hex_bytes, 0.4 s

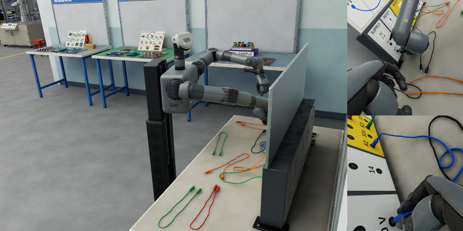R 607 861 1664, 87 15 -47, -43 71 -55, 0, tips 16 36 123, 24 56 126, 6 42 122, -14 43 57. L 541 731 2026, 0 100 0, -24 0 97, 15, tips 17 -25 108, 26 -68 109, 6 -44 75, -13 -41 66. Base. Camera 921, -2 39 92, 100 6 0

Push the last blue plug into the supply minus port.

81D7EF8E88107ED7FAFFF800800800800800800800800800800800800800800800800800800D77800800800800800800800800800800800800800800800
